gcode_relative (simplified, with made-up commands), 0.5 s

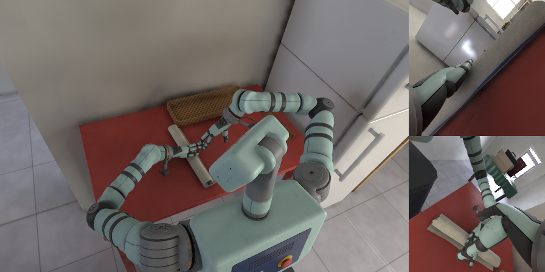R 412 -78 170, -1 1 -100, 2 100 1, 80, tips 13 -7 104, 18 85 105, 3 86 105. L 501 -22 -11, 3 -47 -88, -9 88 -47, 23, tips 44 -88 61, 22 -119 82, 3 -129 86. Base. Camera -120 294 947, 56 -34 -75, -42 -90 10

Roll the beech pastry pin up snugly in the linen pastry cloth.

T1 G91 G1 X0.0 Y-0.6 Z-0.1 A0.0 B0.0 C0.0 S80.1
T2 G91 G1 X2.9 Y-84.6 Z-3.2 A0.0 B0.0 C0.0 S25.8
T2 M100 (thumb) 0.6 1.4 0.2
